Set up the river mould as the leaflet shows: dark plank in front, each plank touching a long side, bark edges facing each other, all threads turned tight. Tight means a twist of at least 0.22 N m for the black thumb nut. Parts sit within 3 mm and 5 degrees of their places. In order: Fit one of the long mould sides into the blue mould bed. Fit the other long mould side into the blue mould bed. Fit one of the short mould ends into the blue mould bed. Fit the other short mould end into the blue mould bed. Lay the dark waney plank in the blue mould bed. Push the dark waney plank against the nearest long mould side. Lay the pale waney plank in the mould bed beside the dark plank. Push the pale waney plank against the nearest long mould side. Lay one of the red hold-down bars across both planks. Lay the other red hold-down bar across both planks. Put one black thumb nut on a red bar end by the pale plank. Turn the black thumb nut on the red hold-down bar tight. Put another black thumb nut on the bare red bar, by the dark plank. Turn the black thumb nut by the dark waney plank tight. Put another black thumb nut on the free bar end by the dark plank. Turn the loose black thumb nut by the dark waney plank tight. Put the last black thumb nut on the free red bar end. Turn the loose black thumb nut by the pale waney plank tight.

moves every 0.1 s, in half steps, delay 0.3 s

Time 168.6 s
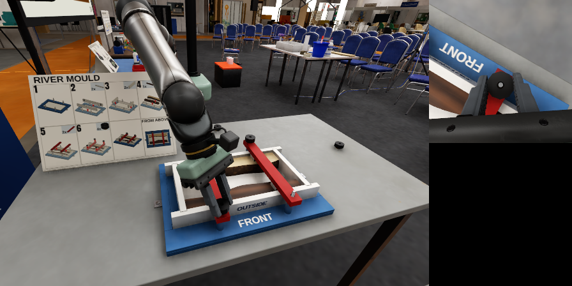C532 R507583321529589465422500437031e454491415

R494502503502612500500
R497502505500612500500
R499500504500574500500
R501500504500522500521
R502500502500460500500
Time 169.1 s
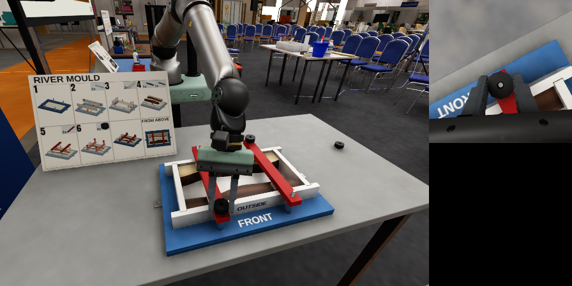C532 R505583321485589457406500533031e486497423

R502500498500410500500
R500500500500392500500
R504502501500390500500
R506502501502392500500e358502455
R504498499502396498500
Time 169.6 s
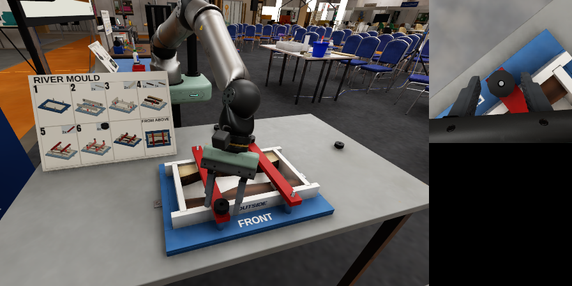C532 R505583321495589455401500511052e476489422

R502496498499398496500
R502498500500396498500
R498500500500406498460
R496502501502448498460
R498500500502498498463
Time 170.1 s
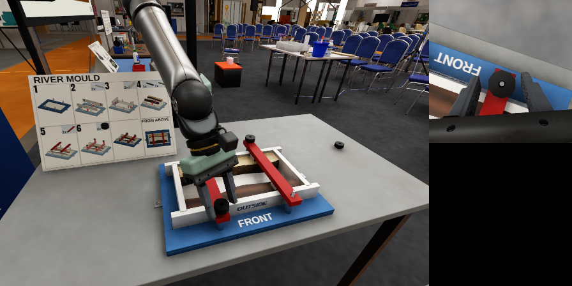C532 R507583321535589471437499422052e445500411

R500502498500552500500
R498502498500590500500
R498504498500602500500
R496504501502604500500
R496504501502606500500
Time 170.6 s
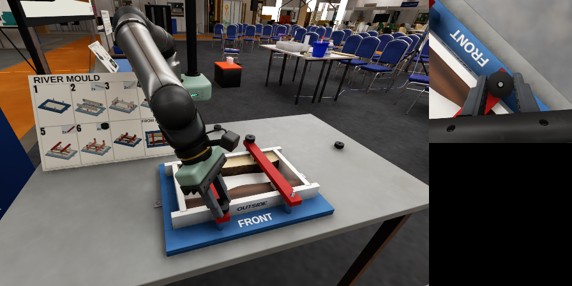C532 R507583321537589474443500418032e447496412

R496504501502606500500
R496502501500610500500
R496502501500616500500
R498500502500590500500
R500500502498544500500
